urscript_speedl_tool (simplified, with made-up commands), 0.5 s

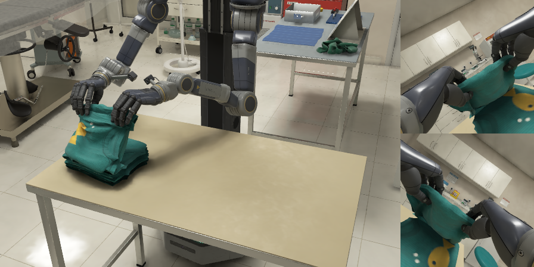R -354 564 1210, -13 69 -71, -18 -72 -67, 4, tips 17 40 124, 21 59 127, 4 59 126, -13 52 122, -28 54 109. L -248 565 1149, -54 69 -47, 48 72 50, 4, tips 17 -40 123, 21 -60 126, 4 -59 126, -12 -54 121, -27 -55 109. Base. Camera 729, -1 47 88, 100 1 0

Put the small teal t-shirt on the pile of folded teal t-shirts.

right: speedl(in_tool([0.011, -0.058, 0.000, -0.06, -0.03, 0.00]), a=5)
right: rq_move(255)
right: set_thumb([0.000, 0.000, 0.000])
right: set_index([0.000, 0.000, 0.000])
right: set_middle([0.000, 0.000, 0.000])
right: set_ring([0.000, 0.000, 0.000])
right: set_little([0.000, 0.000, 0.000])
left: speedl(in_tool([0.009, 0.057, 0.001, 0.07, -0.01, 0.04]), a=5)
left: rq_move(255)
left: set_thumb([0.000, 0.000, 0.000])
left: set_index([0.000, 0.000, 0.000])
left: set_middle([0.000, 0.000, 0.000])
left: set_ring([0.000, 0.000, 0.000])
left: set_little([0.000, 0.000, 0.000])
set_base([0.000, 0.000, 0.000])
